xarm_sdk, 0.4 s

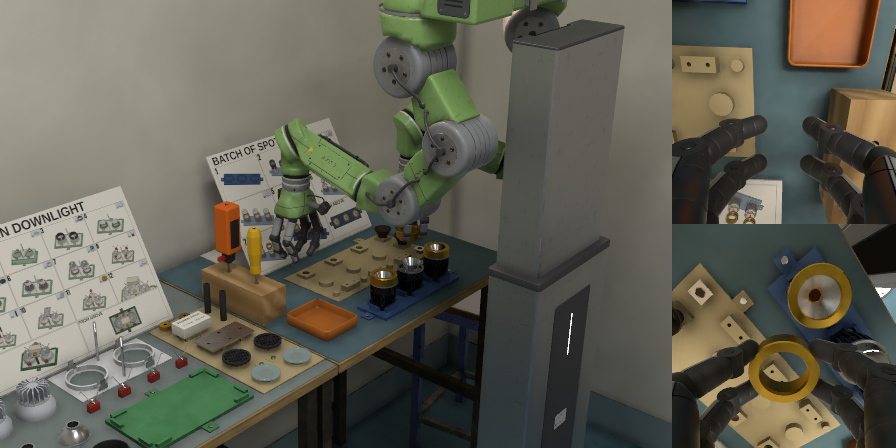R 276 -68 118, 1 -1 -100, -80 60 -1, 38, tips 19 -27 146, 18 28 146, -18 29 146, -18 -28 146. L 390 186 115, 0 0 -100, 0 100 0, 28, tips 18 22 147, 18 -22 146, -18 -22 146, -18 22 147. Base. Camera -933 1563 995, 61 -69 -39, -75 -66 0
right.set_servo_cartesian([275.9, -68.0, 118.3, -179.2, -0.1, -127.2])
right.set_gripper_position(259)
right.move_thumb(19.2, -26.7, 145.6)
right.move_index(18.4, 27.7, 146.0)
right.move_middle(-18.4, 28.9, 145.8)
right.move_ring(-18.4, -28.4, 146.1)
left.set_servo_cartesian([389.7, 185.5, 115.3, 180.0, 0.2, -179.9])
left.set_gripper_position(187)
left.move_thumb(18.5, 22.0, 146.7)
left.move_index(18.4, -21.7, 146.4)
left.move_middle(-18.4, -22.1, 146.4)
left.move_ring(-18.4, 22.2, 146.6)
base.move(0.0, 0.0, 0.0)

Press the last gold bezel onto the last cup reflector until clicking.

right.set_servo_cartesian([217.9, -2.0, 119.1, -180.3, 0.0, -134.1])
right.set_gripper_position(156)
right.move_thumb(18.3, -8.8, 139.6)
right.move_index(18.4, 1.0, 136.4)
right.move_middle(-18.4, 1.7, 136.1)
right.move_ring(-18.4, -0.1, 135.8)
left.set_servo_cartesian([390.1, 185.7, 115.1, 180.0, 0.1, -179.9])
left.set_gripper_position(189)
left.move_thumb(18.9, 21.5, 146.1)
left.move_index(18.4, -22.2, 146.2)
left.move_middle(-18.4, -22.2, 146.4)
left.move_ring(-18.4, 22.5, 146.6)
base.move(-0.1, 0.0, 0.0)
